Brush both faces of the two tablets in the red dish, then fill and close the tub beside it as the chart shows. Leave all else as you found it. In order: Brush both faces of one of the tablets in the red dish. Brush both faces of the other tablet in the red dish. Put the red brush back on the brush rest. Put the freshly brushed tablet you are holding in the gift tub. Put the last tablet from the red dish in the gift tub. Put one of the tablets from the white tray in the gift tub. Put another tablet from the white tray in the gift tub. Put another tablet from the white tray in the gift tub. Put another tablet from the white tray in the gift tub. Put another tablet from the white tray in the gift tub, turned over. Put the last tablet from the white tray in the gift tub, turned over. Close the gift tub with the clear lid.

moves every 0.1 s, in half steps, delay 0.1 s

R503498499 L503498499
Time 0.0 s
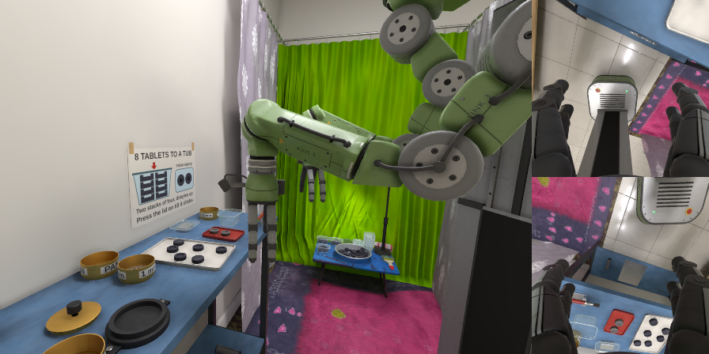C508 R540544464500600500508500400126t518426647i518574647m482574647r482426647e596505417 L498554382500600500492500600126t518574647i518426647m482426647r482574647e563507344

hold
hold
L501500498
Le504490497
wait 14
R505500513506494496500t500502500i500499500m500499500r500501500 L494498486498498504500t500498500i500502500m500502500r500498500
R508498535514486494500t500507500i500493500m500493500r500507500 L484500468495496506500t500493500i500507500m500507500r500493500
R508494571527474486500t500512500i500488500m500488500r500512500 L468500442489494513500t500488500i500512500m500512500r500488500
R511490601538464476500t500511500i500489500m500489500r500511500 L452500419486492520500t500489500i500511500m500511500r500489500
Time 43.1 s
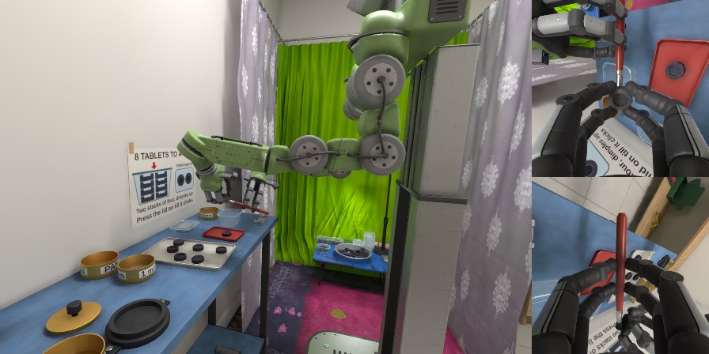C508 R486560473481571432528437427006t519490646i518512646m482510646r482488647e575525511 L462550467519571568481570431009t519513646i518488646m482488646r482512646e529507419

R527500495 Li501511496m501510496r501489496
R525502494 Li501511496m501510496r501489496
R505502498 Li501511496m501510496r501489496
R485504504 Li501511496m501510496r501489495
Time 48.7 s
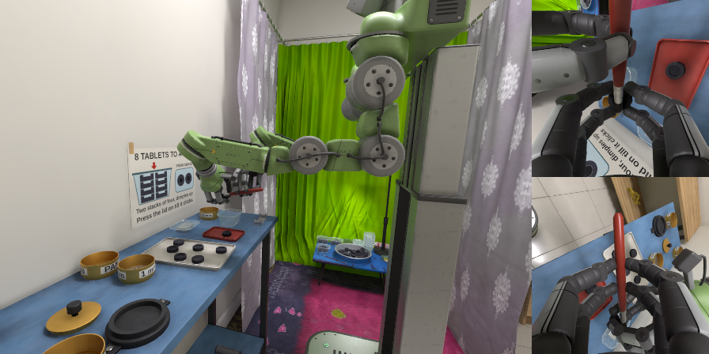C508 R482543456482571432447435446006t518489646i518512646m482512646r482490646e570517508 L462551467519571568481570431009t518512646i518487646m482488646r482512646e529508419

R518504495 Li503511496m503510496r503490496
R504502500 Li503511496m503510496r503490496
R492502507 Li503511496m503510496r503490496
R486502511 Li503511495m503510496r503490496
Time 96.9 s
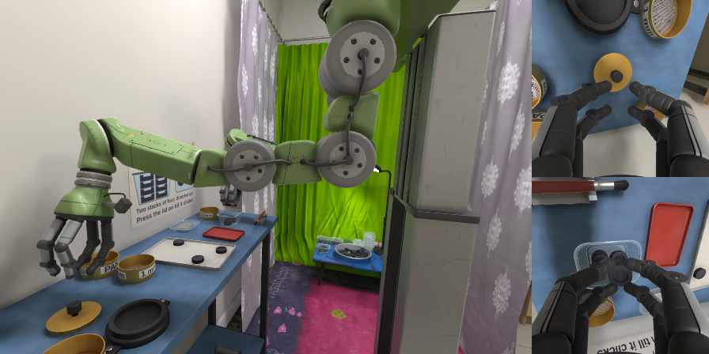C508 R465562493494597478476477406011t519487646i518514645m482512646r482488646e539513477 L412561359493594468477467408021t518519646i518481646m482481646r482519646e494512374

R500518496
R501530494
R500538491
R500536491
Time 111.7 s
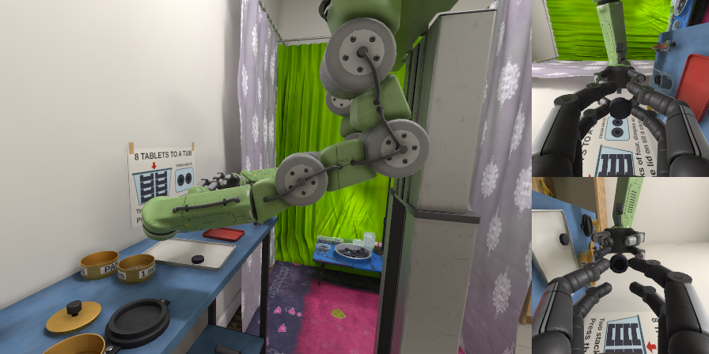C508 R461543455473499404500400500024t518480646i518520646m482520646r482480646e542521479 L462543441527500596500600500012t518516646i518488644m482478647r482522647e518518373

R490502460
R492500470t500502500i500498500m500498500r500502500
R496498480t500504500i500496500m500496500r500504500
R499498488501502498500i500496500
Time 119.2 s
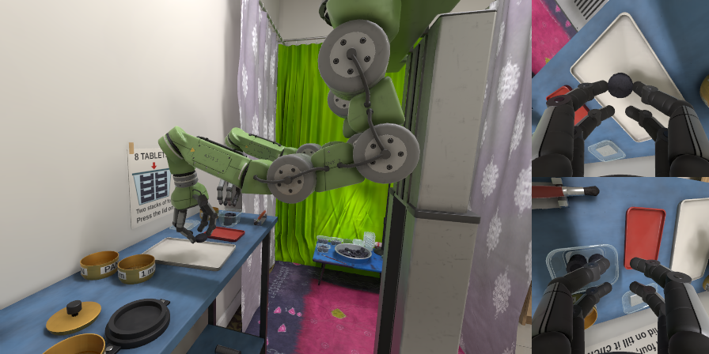C508 R464559484490593465476463410025t519479647i518520647m482520647r482480647e540513476 L453565421515596523425526439029t518522647i518477647m482485645r482515645e515517380

R501478465449500513500 L499472524541484471500
R501478465449500513500 L501472525541482471500
R499478464450502516500 L501474525541482471500
R499480464450502516500 L501476525541484471500
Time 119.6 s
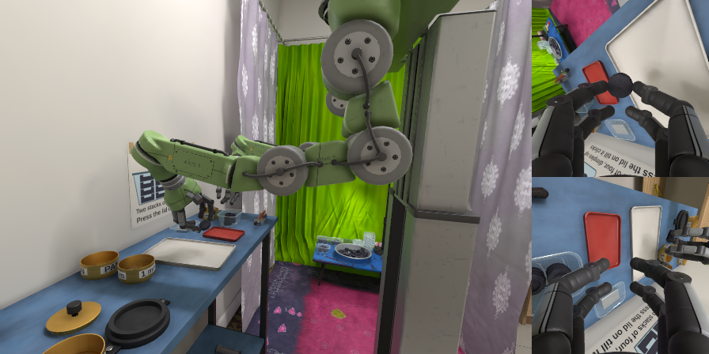C508 R463554475482572433482430431025t519479647i518520647m482520647r482480647e542512479 L453559427529580553442559443029t518522647i518477647m482485645r482515645e510514377

R499482464449500513500 L501476525540484473500
R499480464449500513500 L503476526541484471500
R499480464451500514500 L503476526541484471500
R500480462450500516500 L503476526539482470500
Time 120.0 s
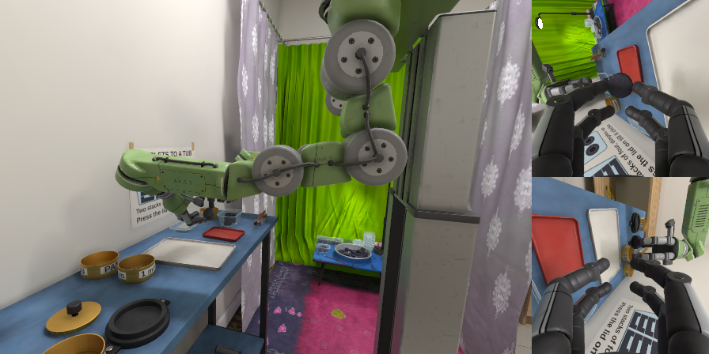C508 R463548467476540411490408462025t519479647i518520647m482520647r482480647e542514481 L453553434536552577464584460029t518522647i518477647m482485645r482515645e507514375

R500482462451500514500 L503476526540482473500
R500486471462502510500 L506476525540484473500
R500490482477502507500 L506478525538484472500
R502496492488500503500 L504484520530488479500
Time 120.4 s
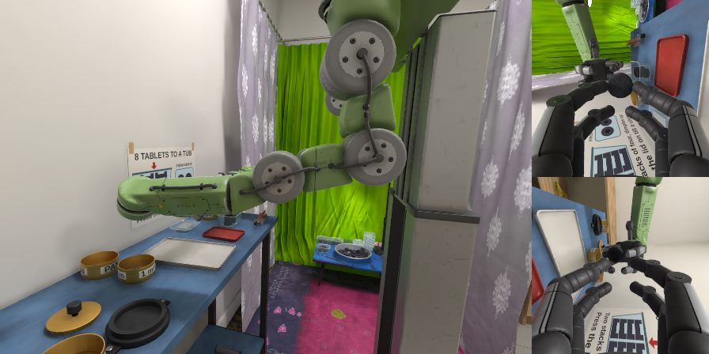C508 R462544460473505404499400495025t519479647i518520647m482520647r482480647e542518480 L453546440533519593488598484029t518522647i518477647m482485645r482515645e507517374

L503490512520492485500
R503500499 L501492507
L504498502504498497500
L503498499
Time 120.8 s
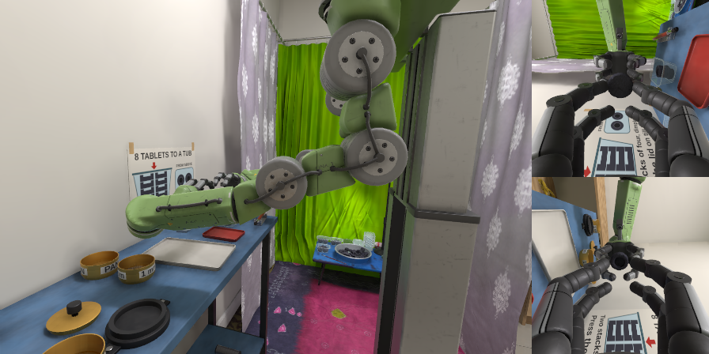C508 R462543459473500404500400500025t519479647i518520647m482520647r482480647e542519480 L453543444528500596500600500029t518522647i518477647m482485645r482515645e509520374

hold
hold
hold
R499498488
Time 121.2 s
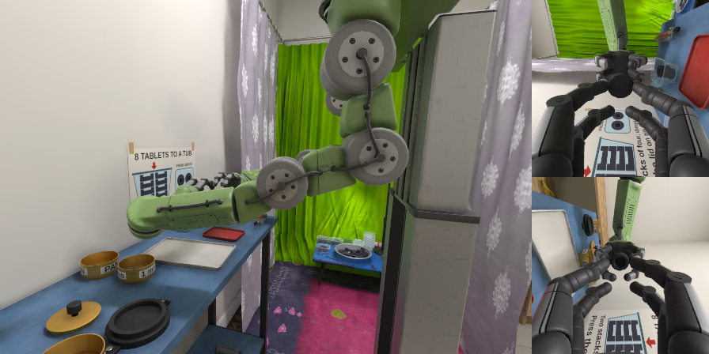C508 R462543459473500404500400500025t519479647i518520647m482520647r482480647e542519480 L453543444527500596500600500029t518522647i518477647m482485645r482515645e509520374

R496498476
R491500463502500501500
R488500456
R490500460
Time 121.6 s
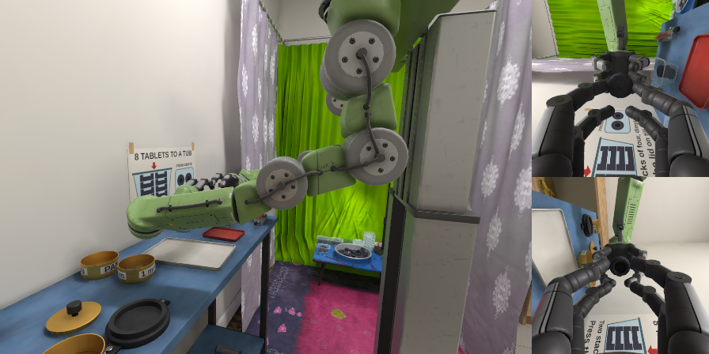C508 R460543453473500404500400500025t519479647i518520647m482520647r482480647e542519479 L453543444527500596500600500029t518522647i518477647m482485645r482515645e509520374

R494500471t500503500i500497500m500496500r500503500
R498498481t500505500i500494500m500494500r500505500
R498498490r500505500
R501498494t500505500i500494500m500494500r500505500
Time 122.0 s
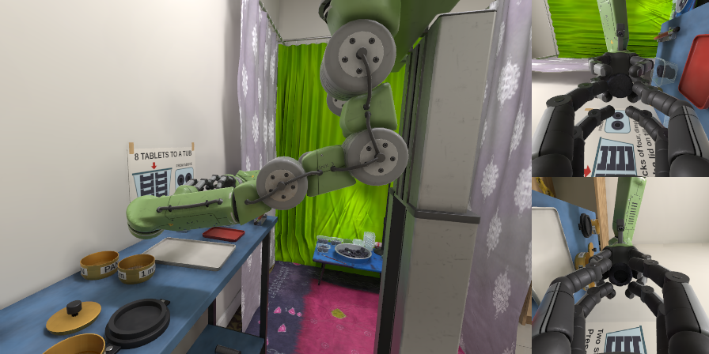C508 R459543447473500404500400500018t519483647i518517647m482517647r482483647e543520476 L453543444527500596500600500029t518522647i518477647m482485645r482515645e509520374

Rt500501499i500498499m500498499r500501499
Rt500503499i500495498m500494498r500505498
Rm500495498
Rt500503499i500495498r500505498
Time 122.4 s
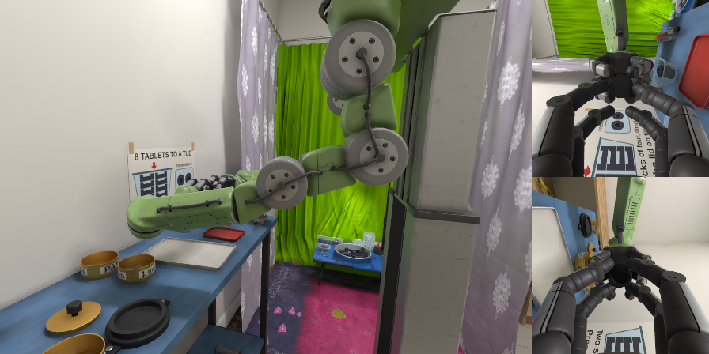C508 R459543446473500404500400500013t519485646i518514646m482513646r482486646e543520476 L453543444527500596500600500029t518522647i518477647m482485645r482515645e509520374

Ri500496499r500504499
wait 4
R504500502
hold
hold
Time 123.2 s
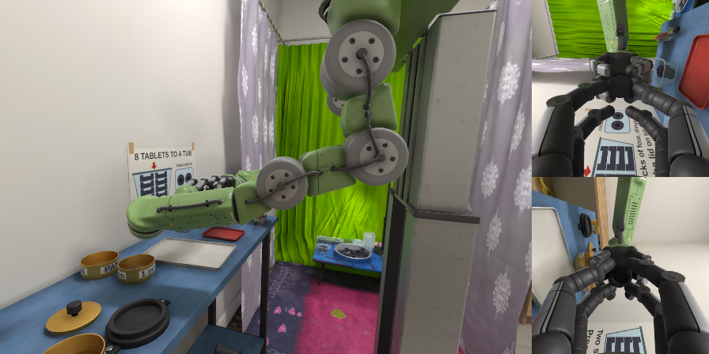C508 R459543447473500404500400500011t519486646i518513646m482513646r482486646e543520476 L453543444527500596500600500029t518522647i518477647m482485645r482515645e509520374

hold
Lt500497499i500504499
L502498496t500499500i500500501
Lt500501500i500499500m500499500r500501500
Lt500502500i500498500m500498500r500502500
Lt500502499i500498499m500497500r500503500
Lt500503499i500497499m500496500r500504500
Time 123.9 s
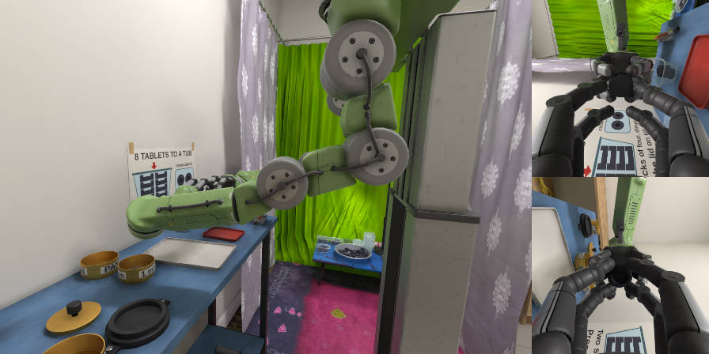C508 R459543447473500404500400500011t519486646i518513646m482513646r482486646e543520476 L453543443527500596500600500033t518525647i518476647m482484645r482516645e509520374

Lt500503500i500497500m500492501r500508501
Lt500502500i500498500m500492501r500508501
R502498501 L501500498m500493501r500507501
R506498512t499503500m500496499r500504499 L499500488r500504501
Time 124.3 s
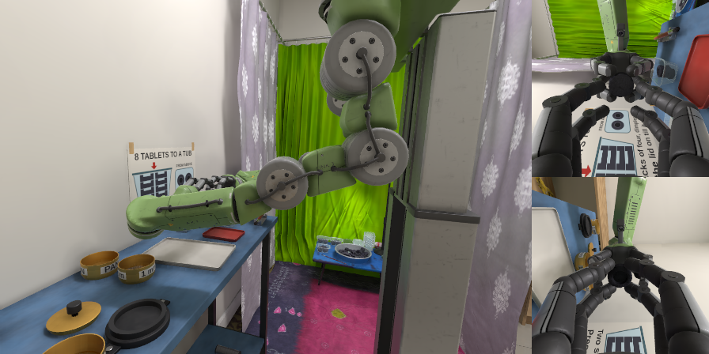C508 R459543447473500404500400500011t519486646i518513646m482513646r482486646e543520476 L453543443527500596500600500038t518527647i518473647m482477646r482523646e509520374

R508500524503500499500t499503499m500495498 L496498476
R511504541515500496500r500505498 L490498460
R512506553528498493500i500496498 L487498449m500499501r500501500
R510510554538498490500t500503499i500495498 L490500457
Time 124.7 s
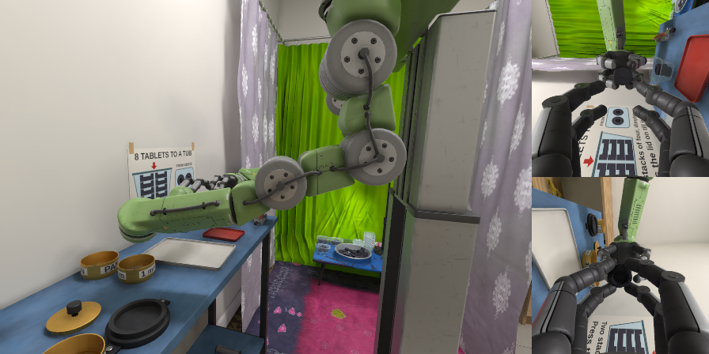C508 R460544454473508404498400492011t518486646i518513646m482512646r482487646e543520478 L451543437527500596500600500039t518527647i518473647m482474646r482526646e508520373

R509514551546500487500m500495498r500505498 L494498471
R509514551549500486500 L498498486
R509514551551500487500
R508516548551498487500
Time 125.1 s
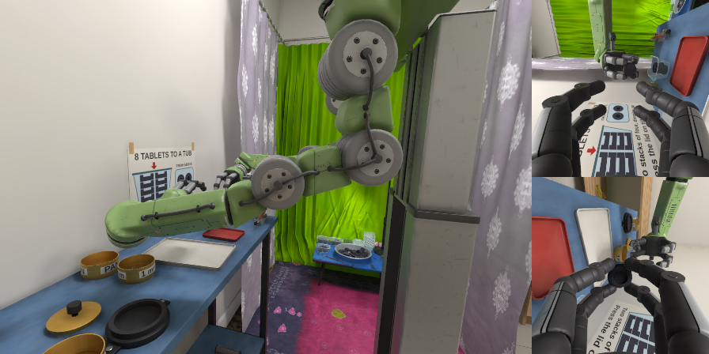C508 R462549466476542413489409459010t519486646i518513646m482512646r482487646e543515480 L450543431527500596500600500039t518527647i518473647m482473647r482527646e506519371

R508516548549498486500
R508516548549500486500
R507516550551500487500
R506516547551500487500
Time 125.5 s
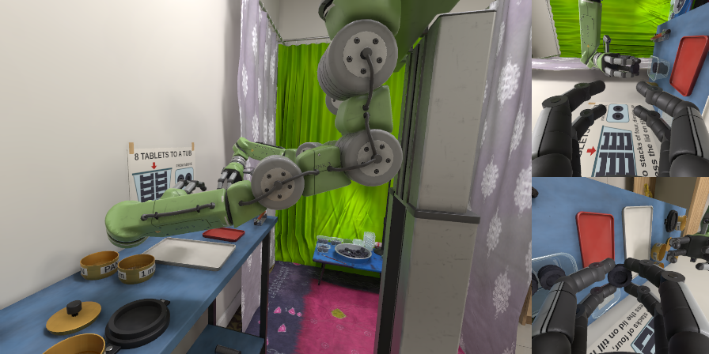C508 R464554477482573434481432429010t519486646i518513646m482512646r482487646e542512480 L450543432527500596500600500039t518527647i518473647m482473647r482527646e506519371

R507516546551500487500
R509516546551500487500
R506518547549500486500
R506518547549500486500
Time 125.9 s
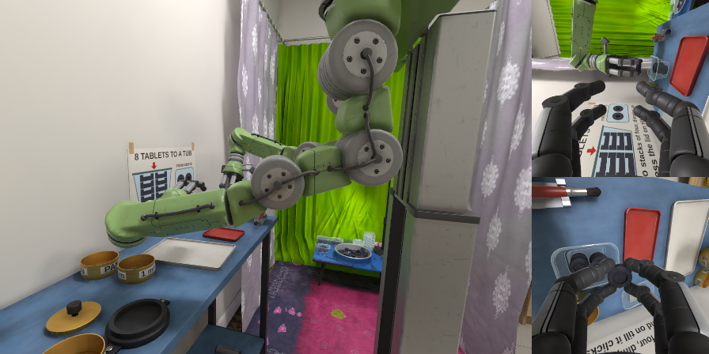C508 R465558489490594466476465409010t519486646i518513646m482512646r482487646e540512478 L450543432527500596500600500039t518527647i518473647m482473647r482527646e506519371

R508518544546500487500
R507514532538500490500
R505508522526500492500
R504504511512500497500
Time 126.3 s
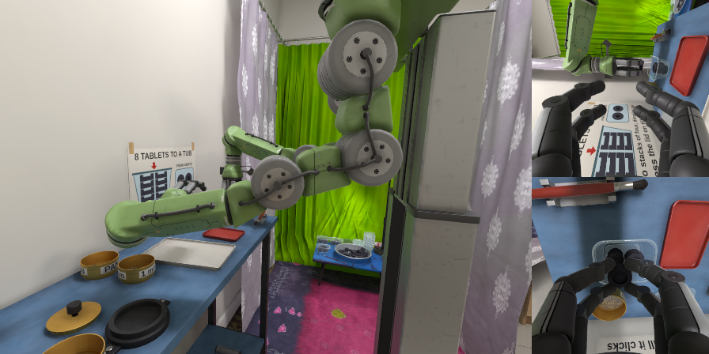C508 R466562498499600496475496403010t519486646i518513646m482512646r482487646e538514475 L450543432527500596500600500039t518527647i518473647m482473647r482527646e506519371

hold
hold
hold
R503506499
R503516499500498500500
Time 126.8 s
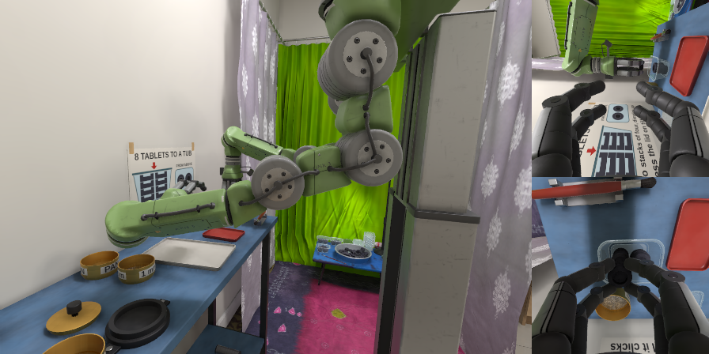C508 R466562499499600500475500403010t519486646i518513646m482512646r482487646e538515475 L450543432527500596500600500039t518527647i518473647m482473647r482527646e506519371

R503526499
R503530499501500498500
R503528499
R504522500
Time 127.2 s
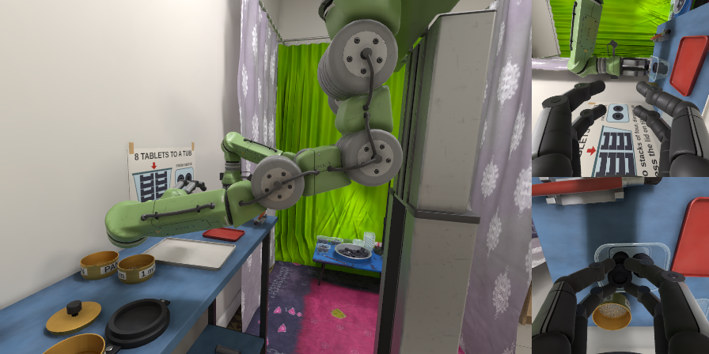C508 R466568499501600500475500403010t519486646i518513646m482512646r482487646e538518475 L450543432527500596500600500039t518527647i518473647m482473647r482527646e506519371

R502514501
R502508501i500497499m500496499r500504499
Rt500501500i500499500m500499500r500501500
R503500499t500499500i500501500m500501500r500499500
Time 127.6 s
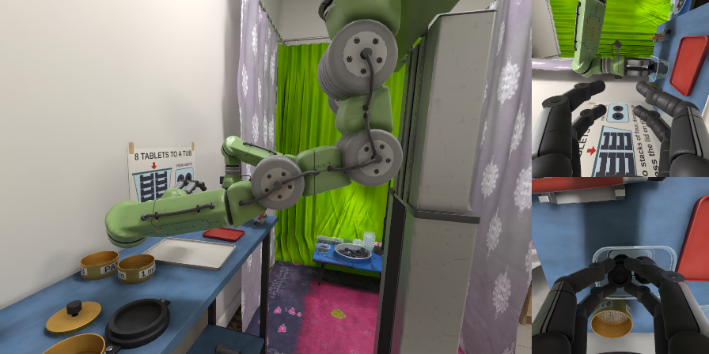C508 R466571499501600500475500403010t519486646i518513646m482512646r482487646e539519475 L450543432527500596500600500039t518527647i518473647m482473647r482527646e506519371

Rt500498500i500501500m500501500r500499500
Rt500498500i500502500m500502500r500498500
Rt500497500i500503500m500503500r500497500
Rt500497500i500504500m500504500r500496500
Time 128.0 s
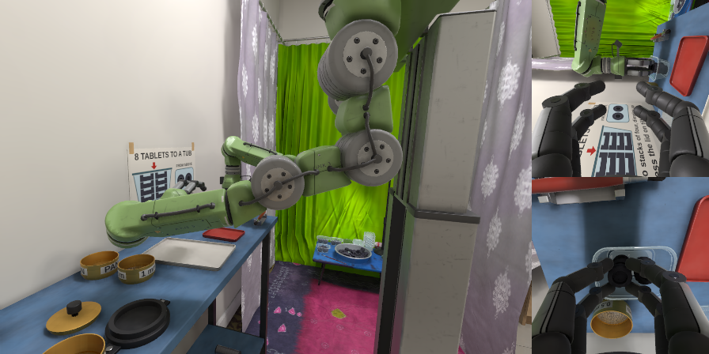C508 R467571499500600500475500403015t519484646i518515646m482514647r482485646e539520475 L450543432527500596500600500039t518527647i518473647m482473647r482527646e506519371

hold
Rm500503500
Rt500499500i500502500
Rm500502500
hold
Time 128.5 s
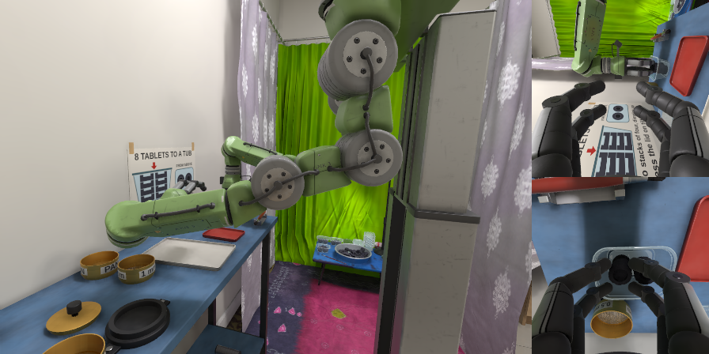C508 R467571499500600500475500403021t519481646i518519646m482518647r482481646e539520475 L450543432527500596500600500039t518527647i518473647m482473647r482527646e506519371

R500486500
R501472498
R495462493
R485462486500498500500t500497500i500503500m500503500r500496500
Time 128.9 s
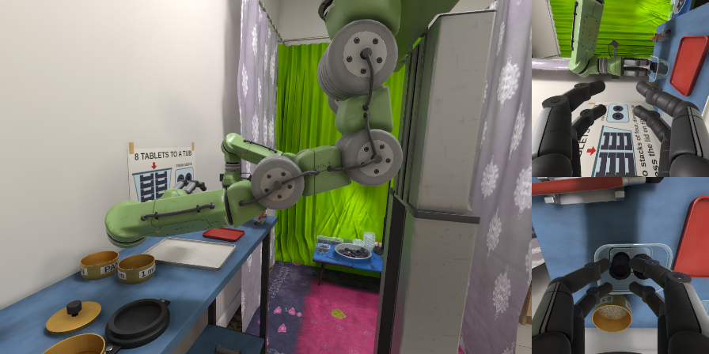C508 R466568499500600500475500403022t519481646i518519646m482519647r482481646e538518475 L450543432527500596500600500039t518527647i518473647m482473647r482527646e506519371

R468474478500496500500t500491500i500509500m500509500r500491500
R458490473500496500500t500486500i500514500m500514500r500486500
R455498469500496500500t500483500i500518500m500517500r500483500 L501500498
R453500468t500482500i500519500m500519500r500481500
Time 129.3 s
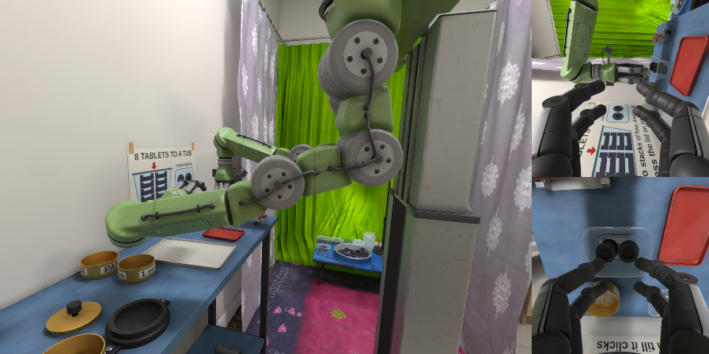C508 R459563494501600500478500403042t519470646i518529646m482529647r482471647e533514475 L450543432527500596500600500039t518527647i518473647m482473647r482527646e506519371

R453498468501496503500t500482500i500519500m500519500r500481500
R455498469t500482500i500519500m500519500r500480500
R456498468499496502500t500482500i500519500m500519500r500481500
R455498469499496502500t500481500i500519500m500519500r500481500
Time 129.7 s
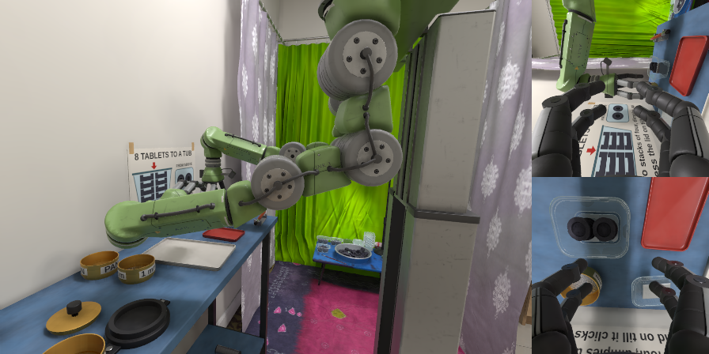C508 R448563487500600501480501402087t519448647i518551647m482551647r482449647e524512473 L450543431527500596500600500039t518527647i518473647m482473647r482527646e506519371

R455498469499496502500t500489500
R455498469499496502500t500494500
R455498469499496502500
R455500469499496502500
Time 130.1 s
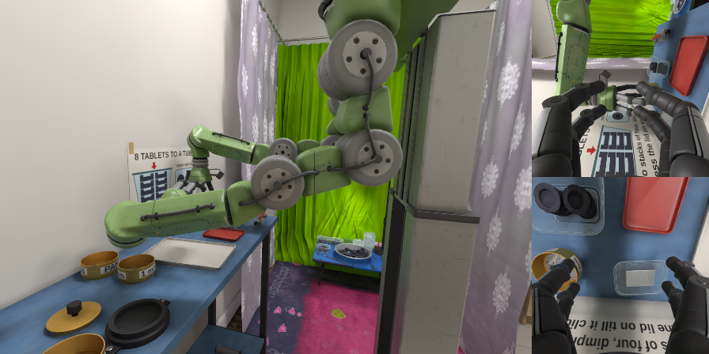C508 R438563480500600500483500401117t519434647i518567647m482567647r482433647e515509472 L450543431527500596500600500039t518527647i518473647m482473647r482527646e506519371

R457504470501496503500
R458506471
R468508478500498500500
R480506486
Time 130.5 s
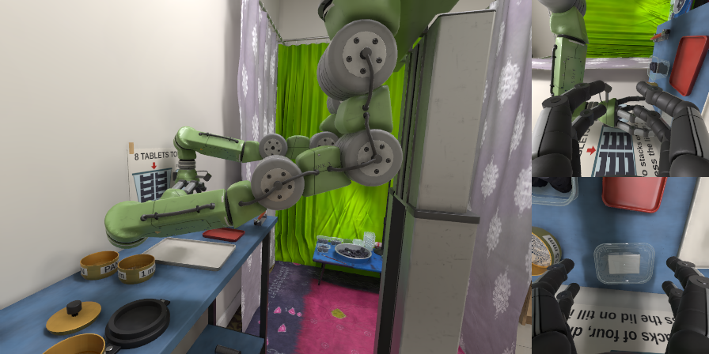C508 R428565474500600500485500401118t519433647i518567647m482567647r482433647e506506469 L450543431527500596500600500039t518527647i518473647m482473647r482527646e506519371

hold
R500498500
hold
hold
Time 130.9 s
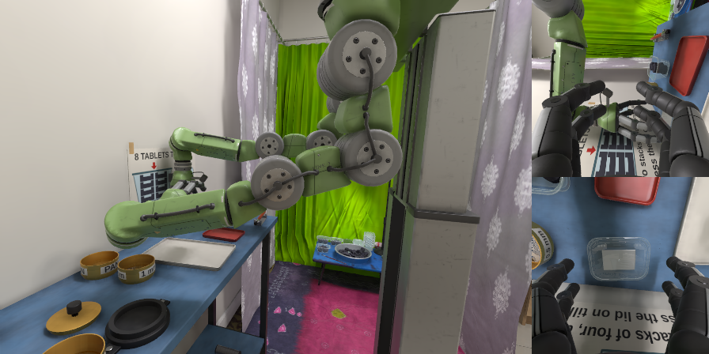C508 R426566472500600500486500401118t519433647i518567647m482567647r482433647e503504469 L450543431527500596500600500039t518527647i518473647m482473647r482527646e506519371

R504510502
R505522503
R506536501499500502500
R505544503499502502500
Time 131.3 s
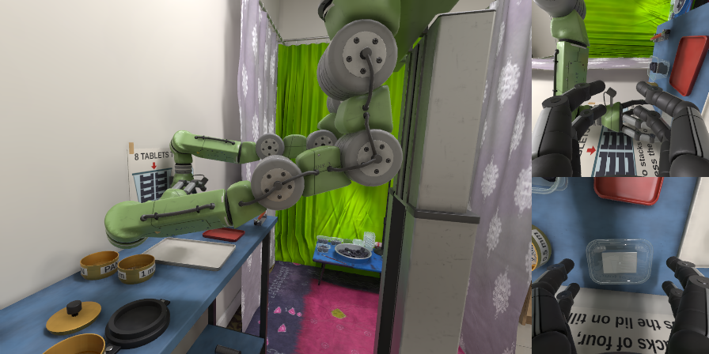C508 R426569473500600500486500401118t519433647i518567647m482567647r482433647e504506469 L450543431527500596500600500039t518527647i518473647m482473647r482527646e506519371

R505542503
R502530501t499504500i500498500m500499500r500502500
R502520501t499506500i500492500m500493500r500507500
R503514499i500489500m500489500r500511500
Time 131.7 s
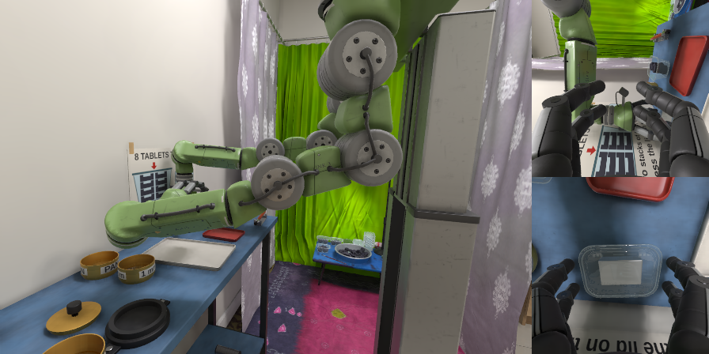C508 R427577473500600500485500401115t519435647i518566647m482566647r482434647e504509469 L450543431527500596500600500039t518527647i518473647m482473647r482527646e506519371

Rt500503500i500496500
Rt500498500m500501500r500499500
Rt500502501i500495501m500497501r500505501
Rt500504502i500491502m500492502r500509502
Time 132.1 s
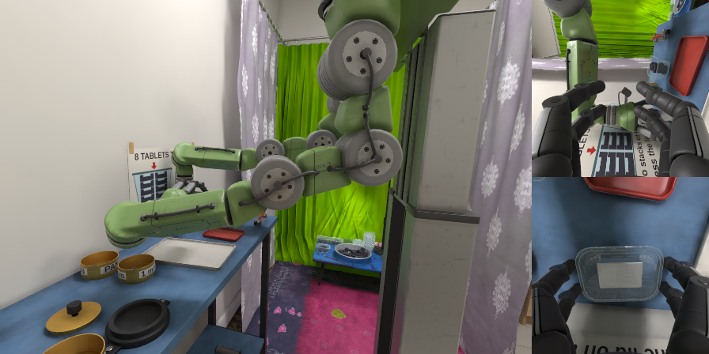C508 R427579473500600500485500401108t518437647i518561647m482561647r482438647e504510469 L450543431527500596500600500039t518527647i518473647m482473647r482527646e506519371

Rt500505501
Rt500506500i500490501m500491501r500511501
hold
hold
R502486501
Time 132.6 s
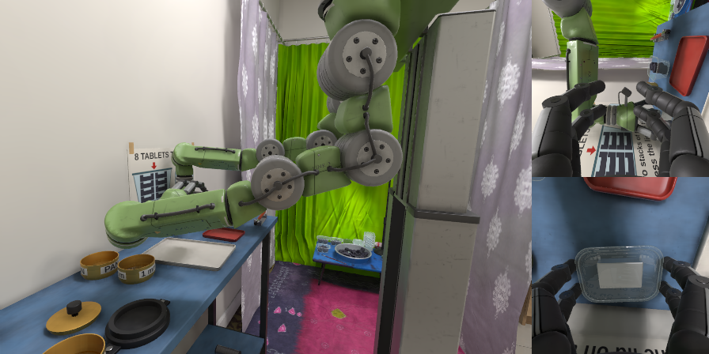C508 R427579473500600500485500401104t518439647i518559647m482560647r482440647e504510469 L450543431527500596500600500039t518527647i518473647m482473647r482527646e506519371

R504470502
R506448501
R513434504
R532436516500502500500
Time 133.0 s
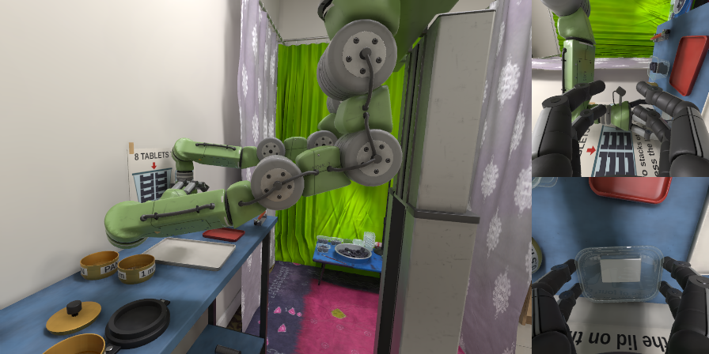C508 R427573473499600500485500401104t518439647i518559647m482560647r482440647e505508469 L450543431527500596500600500039t518527647i518473647m482473647r482527646e506519371

R553448528500504500500
R572468539500506500500
R584486547501506498500
R589496550499506497500
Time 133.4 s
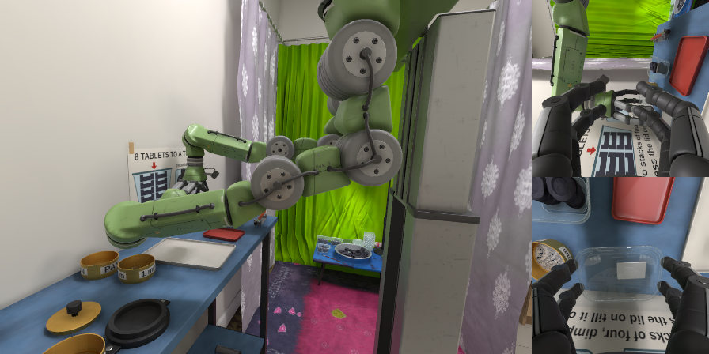C508 R437562478498600500482500402104t518439647i518559647m482560647r482440647e515508471 L450543431527500596500600500039t518527647i518473647m482473647r482527646e506519371

R587500549499508497500
R587504549501508498500
R584506547501506498500
R565506536499504497500
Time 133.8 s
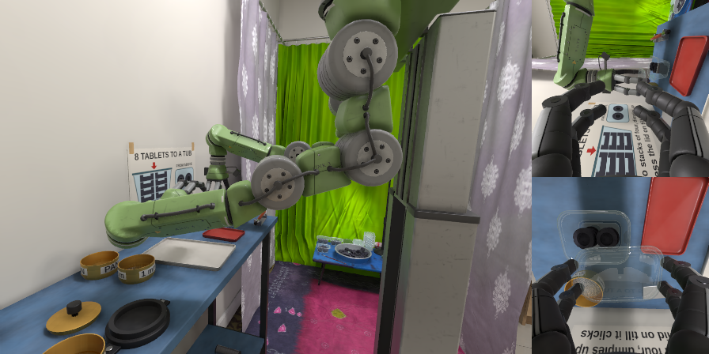C508 R455561489498600500477500403104t518439647i518559647m482560647r482440647e531512473 L450543431527500596500600500039t518527647i518473647m482473647r482527646e506519371

R542508523499504497500
R523506511
hold
hold
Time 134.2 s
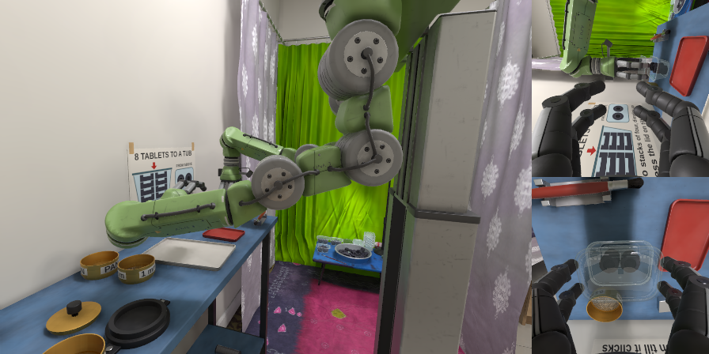C508 R465563495499600500475499403104t518439647i518559647m482560647r482440647e539514474 L450543431527500596500600500039t518527647i518473647m482473647r482527646e506519371

hold
R502506501
R500514500
R501524498503502499500
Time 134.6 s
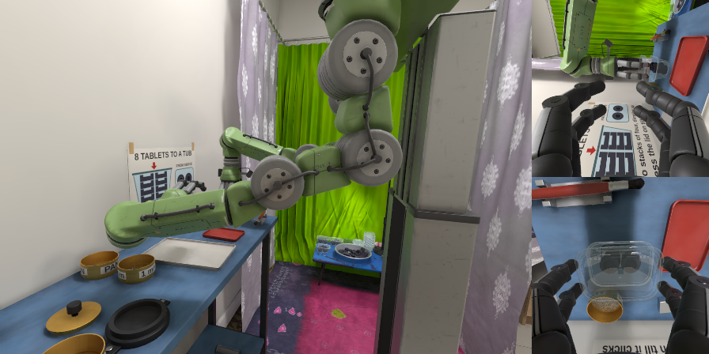C508 R465563495500600500475500403104t518439647i518559647m482560647r482440647e539514474 L450543431527500596500600500039t518527647i518473647m482473647r482527646e506519371

R501530498
R500526500
R500520500
R503514499
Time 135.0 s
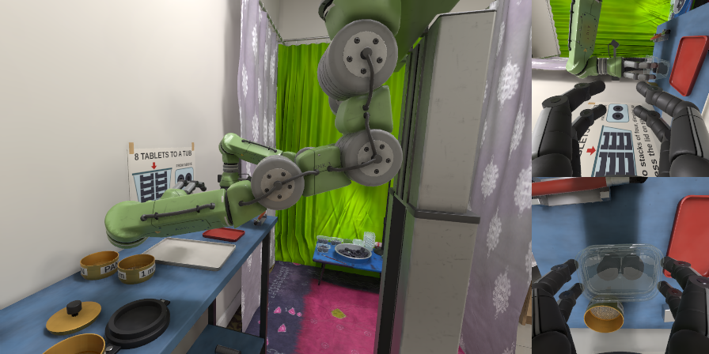C508 R465569495500600501474501403104t518439647i518559647m482560647r482440647e539517473 L450543431527500596500600500039t518527647i518473647m482473647r482527646e506519371

R503508499t500504501i500493501m500494501r500507501
R503504499t500501500i500498500m500498500r500502500
R503504499t500499500i500501500m500501500r500499500
Rt500499500i500501500m500501500r500499500
